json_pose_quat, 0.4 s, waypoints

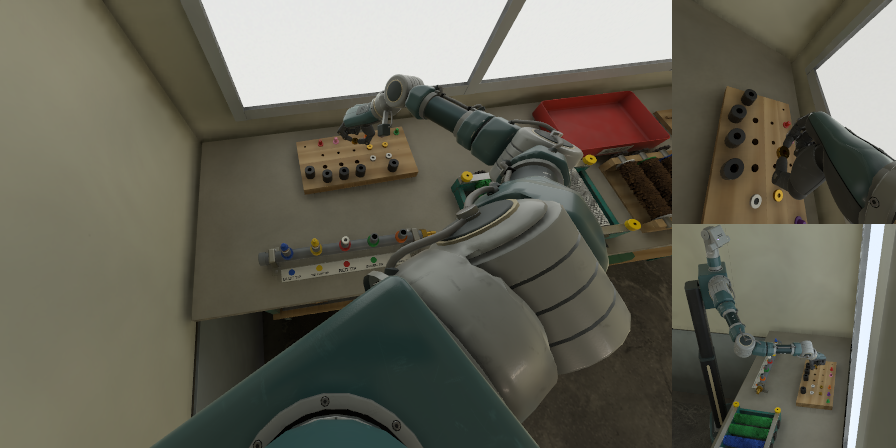R 527 -401 118, 1 -2 -100, 80 60 0, 7, tips 18 31 106, 18 62 108, 7 44 66, -10 40 59, -21 40 54. Base. Head -34 66. Camera 102 -40 754, 33 -23 -91, -57 -82 0
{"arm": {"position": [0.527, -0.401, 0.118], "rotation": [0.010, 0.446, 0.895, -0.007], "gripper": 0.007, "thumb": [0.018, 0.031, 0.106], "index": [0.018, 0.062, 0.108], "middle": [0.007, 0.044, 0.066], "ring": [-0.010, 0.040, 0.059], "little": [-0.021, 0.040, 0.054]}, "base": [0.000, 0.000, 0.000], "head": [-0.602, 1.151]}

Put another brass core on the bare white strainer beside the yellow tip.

{"arm": {"position": [0.453, -0.335, 0.131], "rotation": [0.008, 0.410, 0.912, -0.004], "gripper": 0.000, "thumb": [0.018, 0.033, 0.105], "index": [0.018, 0.057, 0.106], "middle": [0.007, 0.044, 0.065], "ring": [-0.011, 0.042, 0.058], "little": [-0.021, 0.040, 0.053]}}
